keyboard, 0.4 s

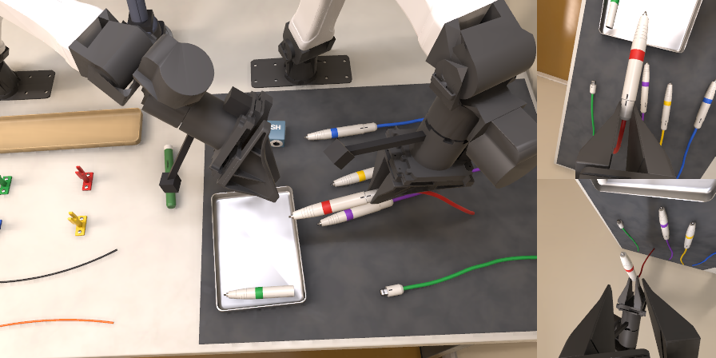R -19 579 276, 83 48 -28, 2 47 88, 42. L 123 595 269, -16 98 -15, -14 13 98, 15. Camera 758, -3 90 44, 100 4 0

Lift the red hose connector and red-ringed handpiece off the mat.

R> d8 r7 w9 l2 L> a19 r19 w11 e2 l3 x10
